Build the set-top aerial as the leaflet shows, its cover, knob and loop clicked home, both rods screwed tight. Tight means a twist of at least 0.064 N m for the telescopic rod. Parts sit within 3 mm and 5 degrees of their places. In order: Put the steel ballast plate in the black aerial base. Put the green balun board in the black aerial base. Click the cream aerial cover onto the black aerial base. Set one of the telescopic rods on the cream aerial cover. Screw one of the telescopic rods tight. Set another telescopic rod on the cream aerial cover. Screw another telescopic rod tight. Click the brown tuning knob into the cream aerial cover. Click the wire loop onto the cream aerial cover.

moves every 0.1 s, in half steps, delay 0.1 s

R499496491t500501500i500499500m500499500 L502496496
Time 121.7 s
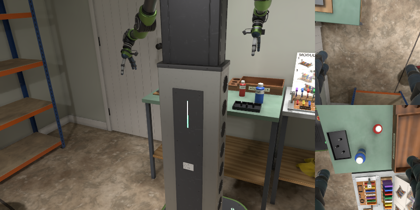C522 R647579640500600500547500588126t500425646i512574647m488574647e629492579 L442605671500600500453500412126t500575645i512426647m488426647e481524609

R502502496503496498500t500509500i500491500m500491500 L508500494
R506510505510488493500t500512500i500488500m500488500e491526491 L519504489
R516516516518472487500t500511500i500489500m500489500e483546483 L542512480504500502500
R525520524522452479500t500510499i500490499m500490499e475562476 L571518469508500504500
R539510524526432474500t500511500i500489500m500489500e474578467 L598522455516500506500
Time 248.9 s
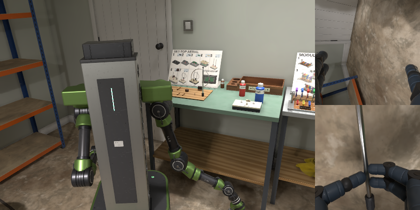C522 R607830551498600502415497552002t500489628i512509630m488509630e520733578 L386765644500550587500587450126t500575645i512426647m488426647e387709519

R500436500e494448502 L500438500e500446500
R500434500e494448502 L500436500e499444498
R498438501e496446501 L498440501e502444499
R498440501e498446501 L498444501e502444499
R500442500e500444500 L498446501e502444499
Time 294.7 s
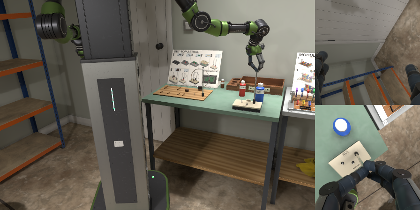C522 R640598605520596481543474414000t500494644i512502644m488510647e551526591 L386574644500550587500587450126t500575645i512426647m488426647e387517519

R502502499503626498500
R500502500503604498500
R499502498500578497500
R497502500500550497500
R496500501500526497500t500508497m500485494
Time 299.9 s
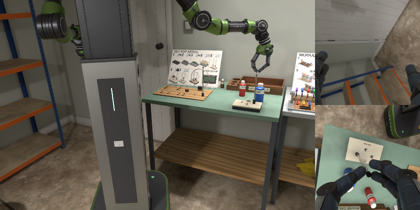C522 R639598602474596494404475515004t500490645i512510646m488512647e553525594 L386574644500550587500587450126t500575645i512426647m488426647e388517519

Rt500505500i500495500m500501500
Rt500501500i500498500m500499500
Rt500503498i500498499m500493498
Rt500507496i500496498m500490497
Ri500496497
R498498501500502500500t500504498i500499499m500494498
R497500500500514500500
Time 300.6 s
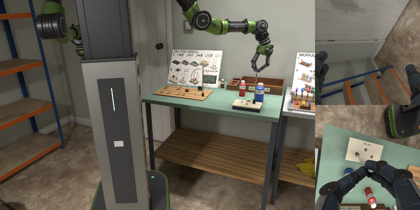C522 R639598602474596494404475515000t500493645i512504645m488511647e553525594 L386574644500550587500587450126t500575645i512426647m488426647e388517519

R497500500500530500500
R494502499500556500500
R493502497500582500500
R490502497500608500500
R489500498500628500500t500505498i500499500m500493497
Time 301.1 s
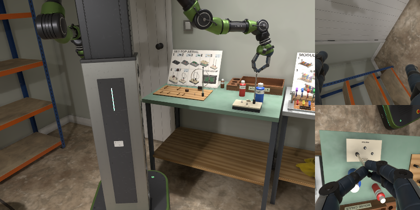C522 R639598602473596501412475540000t500493645i512504645m488511647e555523594 L386574644500550587500587450126t500575645i512426647m488426647e387517519

R490500500498640501500t500506497i500498499m500492496
R490500503498644501500t500507497i500497499m500491496
R491500504498646501500t500508496i500497498m500490496
R491500504498646501500t500509496i500496498m500489496
R492498506500646500500i500496498
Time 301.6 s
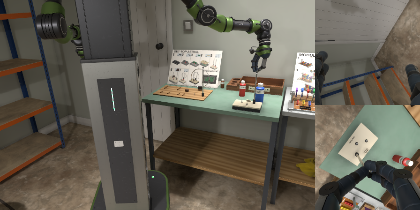C522 R637599603486596523484475595000t500494644i512503644m488511646e560519594 L386574643500550587500587450126t500575645i512426647m488426647e388517519

R495500506500646500500
R496500508500646500500m500488495
R499498508501646502500
R500498510501646502500
R501498509501646502500
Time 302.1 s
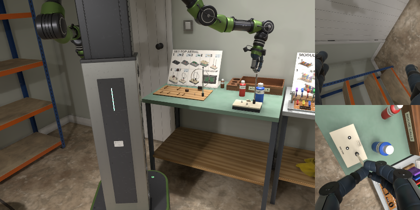C522 R637599604514596523575475561000t500494644i512503644m488511646e559519592 L386574644500550587500587450126t500575645i512426647m488426647e387517519

R503500508501646502500
R505500507503646500500
R505498504503646500500
R507500503504646499500
R506500501503646498500
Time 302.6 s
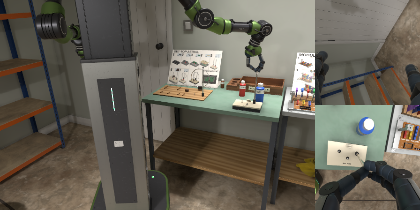C522 R639599605527596499590475466000t500494644i512503644m488511646e555523591 L386574644500550587500587450126t500575645i512426647m488426647e387517519

R507500500503648498500
R506500498503648498500
R506500498503644498500
R504500499503632498500
R503500498500616497500
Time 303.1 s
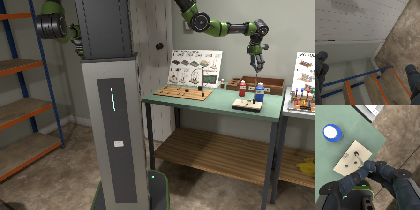C522 R640599604513596476515474404000t500494644i512503644m488511646e550527591 L386574644500550587500587450126t500575645i512426647m488426647e387517519

R502500499500590497500
R500500500500566497500
R498500501500538497500
hold
hold
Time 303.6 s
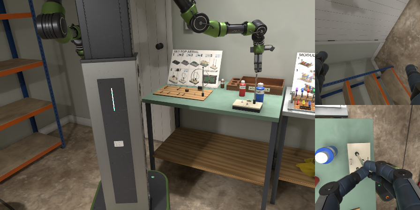C522 R640599604497596473455475414000t500494644i512503644m488511646e550527592 L386574644500550587500587450126t500575645i512426647m488426647e388517519

hold
hold
Rt500504498i500498499m500494497
R497500500502496499500t500499500i500499500m500499500
R497500502502484499500t500498500i500502500m500501500
R497500502502468499500t500497500i500503500m500502500
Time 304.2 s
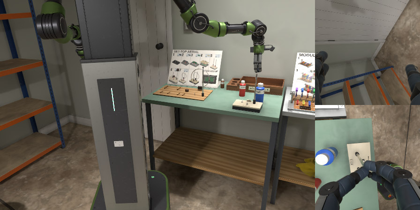C522 R640599604497596473453475415000t500493644i512503644m488512646e549527592 L386574643500550587500587450126t500575645i512426647m488426647e388517519

R495498503499440498500t500497500i500505500m500504500
R495498503499414498500t500494500i500508501m500505500
R493498505500388500500t500494501i500508502m500503500
R493498505500372500500t500495501i500507502m500501500
R492496503501360502500t500497501i500505502m500499500
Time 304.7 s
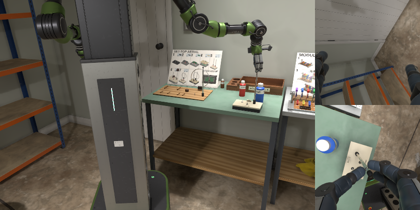C522 R640599604509596474495474403009t500487644i512510645m488516647e549528591 L386574644500550587500587450126t500575645i512426647m488426647e387517519

R490498503501356502500
R491496501501354502500
R490498500501356502500t500499500i500502500
R490496497501356502500i500501500
R490496497501356502500
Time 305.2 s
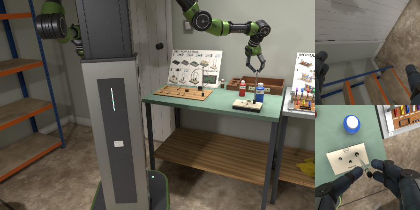C522 R639599605527596494580474446014t500484645i512515647m488516647e553525590 L386574644500550587500587450126t500575645i512426647m488426647e387517519

R491496494501354502500
R492496496498354501500
R493498493498354501500
R495498493498356501500
R497498492498356501500
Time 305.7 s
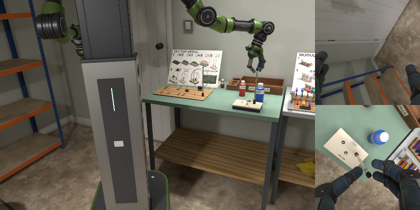C522 R638599604518596520587474542015t500483645i512515647m488516647e559520591 L386574643500550587500587450126t500575645i512426647m488426647e388517519

R500496493498354501500
R500496493498354501500
R501496492499354498500
R503496493499354498500
R504498495499354498500
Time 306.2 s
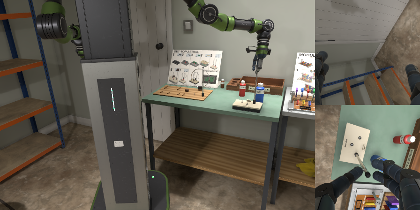C522 R638598603491596526507474596015t500483645i512515647m488516647e561518594 L386574644500550587500587450126t500575645i512426647m488426647e388517519

R506498498499356498500
R506498498499358498500
R504498499499370498500
R504498499499386498500
R503498500499412498500
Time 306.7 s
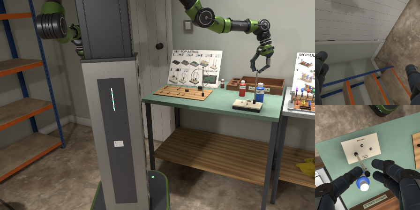C522 R638598602473596506421474556015t500483645i512515647m488516647e556522595 L386574644500550587500587450126t500575645i512426647m488426647e388517519

R503498500499436498500
R500498500502462499500
R500498500502482499500
hold
R497498500
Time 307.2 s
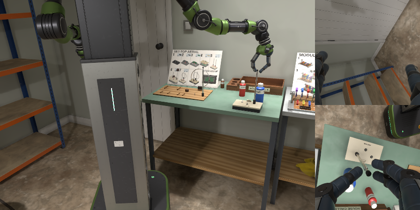C522 R639598602474596494404475515015t500483645i512515647m488516647e553524594 L386574644500550587500587450126t500575645i512426647m488426647e387517519

hold
hold
Rt500505500i500495500m500495500
R498498497
Ri500495500m500495500
Rt500505500i500495500m500495500
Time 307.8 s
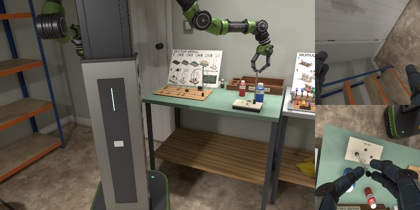C522 R639598602474596494404475515008t500487645i512512647m488512647e553524594 L386574644500550587500587450126t500575645i512426647m488426647e388517519

Rt500505500i500495500m500495500
Ri500495500m500499500
Rt500502499i500498499m500497499
Rt500506497i500496498m500493497
Rt500510494i500494496m500489495
Rt500511494i500493496m500488494
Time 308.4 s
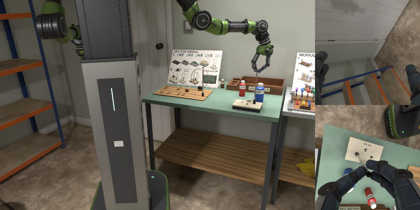C522 R639598602474596494404475515000t500491645i512506646m488510647e553524594 L386574644500550587500587450126t500575645i512426647m488426647e387517519

R497498500500508500500t500511495m500488495
R497498500500522500500t500510496
R496498498500544500500i500497499
R493500497500568500500t500509496m500487495
R490500497500594500500
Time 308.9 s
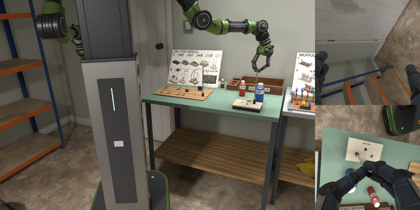C522 R639598602473596497406475525000t500493644i512502643m488510647e554524594 L386574644500550587500587450126t500575645i512426647m488426647e388517519

R490500497500618500500t500507497i500498499m500489495
R490500500500634500500t500504499i500501501m500492497
R490500500498644501500t500502499i500502501m500493497
R490500503498646501500t500504499i500501501m500492497
R491500504498646501500t500506498i500499500m500491497
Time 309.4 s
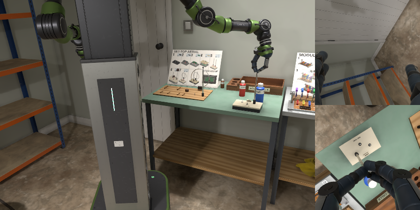C522 R638599602479596518455474585000t500492645i512503644m488510647e558520594 L386574644500550587500587450126t500575645i512426647m488426647e388517519

R492500506498646501500t500507497i500498499m500490496
R495500506498646501500t500508496i500497498m500489495
R495500506500646500500t500509496i500496498m500487495
R496498505501646502500t500509496i500496498m500487494
R497498507501646502500
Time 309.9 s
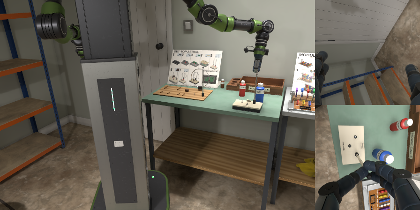C522 R637599604505596526552475581000t500493644i512502644m488510647e561518593 L386574644500550587500587450126t500575645i512426647m488426647e387517519

R500498507501646502500
R500498507501646502500
R502500506503646500500
R503500505503646500500
R505500504502646499500
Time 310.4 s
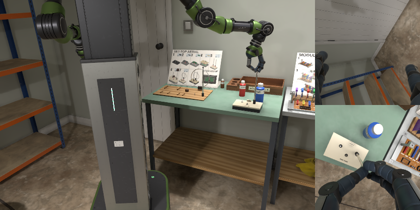C522 R638599605526596508597475495000t500493644i512502644m488510647e557522591 L386574644500550587500587450126t500575645i512426647m488426647e387517519

R505498504502648499500
R505500504503648498500
R506500501503648498500
R504500499503646498500
R503500498503640498500
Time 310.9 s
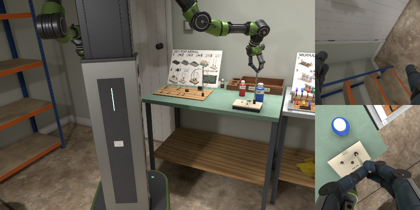C522 R640599604520596481543474414000t500493644i512502644m488510647e552526590 L386574644500550587500587450126t500575645i512426647m488426647e387517519

R502500499503626498500
R502500499502604496500
R500500500502578496500
R501500502500550497500
R500500503500526497500
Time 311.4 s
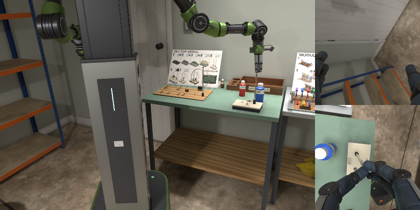C522 R640599603499596473463475411000t500493644i512502644m488510647e549527591 L386574643500550587500587450126t500575645i512426647m488426647e388517519

hold
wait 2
Rt500506498i500497499m500489496
Rt500502499i500499500m500496499
Rt500499500i500501500m500501500
Rt500498500i500502500m500502500
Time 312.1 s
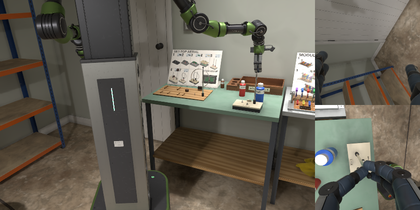C522 R640599603497596473453475415000t500492644i512502644m488511647e549527592 L386574643500550587500587450126t500575645i512426647m488426647e387517519

Rt500497500i500504500m500503500
Rt500496500i500505500m500504500
Rt500488500i500515501m500509499
Rt500489501i500514502
Ri500512502
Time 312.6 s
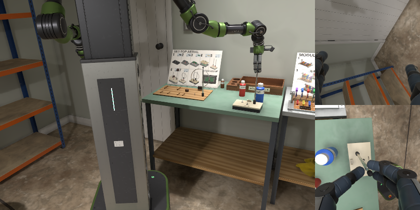C522 R640599604497596473453475415013t500484645i512511645m488517647e549528592 L386574644500550587500587450126t500575645i512426647m488426647e388517519

Ri500507501
R499498498i500504501
Rt500499500
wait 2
R499484498
R499472498
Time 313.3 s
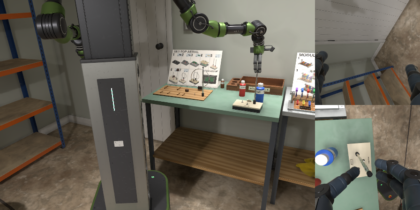C522 R640599603497596473453475415026t500478645i512521647m488521646e549528592 L386574644500550587500587450126t500575645i512426647m488426647e387517519

R497456500500496500500
R493452500502490499500
R486460498502468496500
R478474496504444495500
R472490495503418493500
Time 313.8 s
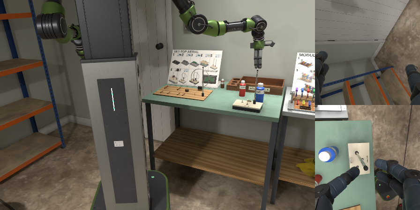C522 R640592603500597474458476412026t500478645i512521647m488521646e547529591 L386574644500550587500587450126t500575645i512426647m488426647e387517519

R470496496500400493500
R470500496495390493500
R473502497489386495500
R476502497483386497500
R477502499476386497500
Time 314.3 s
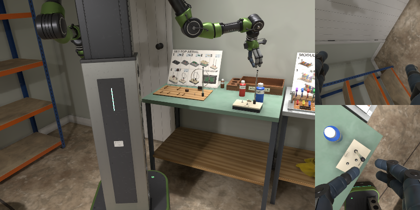C522 R635591602521596480522475406026t500478645i512521647m488521646e541533589 L386574643500550587500587450126t500575645i512426647m488426647e387517519

R480502499469388498500
R479502498463390499500
R479504498457392498500
R479504498453394499500
R480506497450396499500
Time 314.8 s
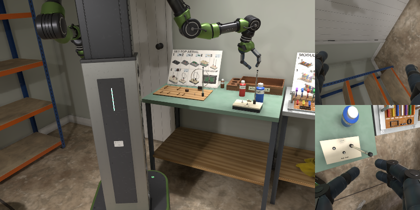C522 R631592602538591483581458458026t500478645i512521647m488521646e539534591 L386574644500550587500587450126t500575645i512426647m488426647e387517519

R482506495449396497500
R481510494449398497500
R481512494448398495500
R480514492448398495500
R481514491448396495500
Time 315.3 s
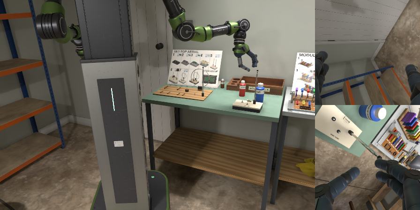C522 R628593601553584486581456539026t500478645i512521647m488521646e530538593 L386574644500550587500587450126t500575645i512426647m488426647e387517519

R481518491449394494500
R481520491454394493500
R481524491458392493500
R483526490464390494500
R485530489468388496500
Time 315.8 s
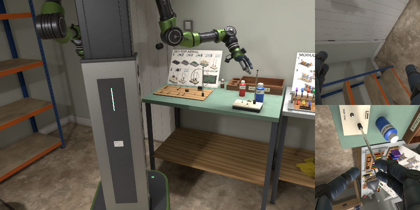C522 R625597599561579502525478594026t500478645i512521647m488521646e513542590 L386574644500550587500587450126t500575645i512426647m488426647e387517519

R488534489473388497500
R489538491482392498500
R491540491488398501500
R494544492494406502500
R496550491500416503500
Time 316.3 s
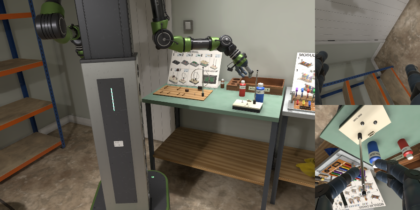C522 R622605599547582533449495586026t500478645i512521647m488521646e503544585 L386574643500550587500587450126t500575645i512426647m488426647e387517519

R496550491501434502500
R497542492502456499500
R497530495500476500500
hold
R497506500500496500500
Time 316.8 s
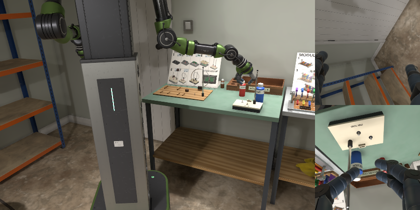C522 R621615598527583549417494555026t500478645i512521647m488521646e509543584 L386574643500550587500587450126t500575645i512426647m488426647e387517519

hold
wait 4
R498500501 L498500501
R497500502
hold
hold
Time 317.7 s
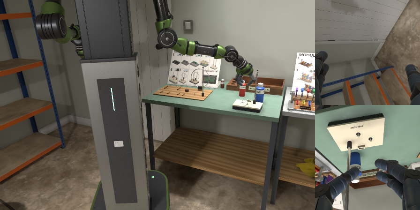C522 R621616598526583550416494554026t500478645i512521647m488521646e509543584 L386574644500550587500587450126t500575645i512426647m488426647e387518519

hold
hold
R500508500e500508500 L497510500e500508500
R500522500e500524500 L497524500e500524500
R498542501e500542500 L498544501e500542500
R497558500e502552499 L498558501e500552500
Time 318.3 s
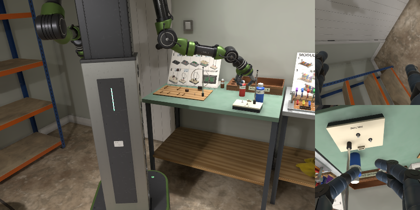C522 R621617598526583550416494554026t500478645i512521647m488521646e509544584 L386576644500550587500587450126t500575645i512426647m488426647e387519519

R497564500e503554500 L498564501e501556502
R500560500e503554500 L498562501e500554500
R500554500e502554499 L498558501e500554500
R500552500e500554500 L499554498e500554500
R497552500e500554500 L499554498e500554500
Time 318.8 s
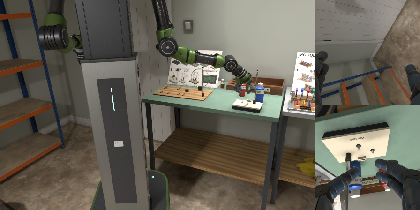C522 R621630598526583550416494554026t500478645i512521647m488521646e510555584 L386588644500550587500587450126t500575645i512426647m488426647e387530519

R497546500e497554500 L497546500e499552498
R498532501e496548501 L498534501e499546498
R500514500 L498516501
hold
hold
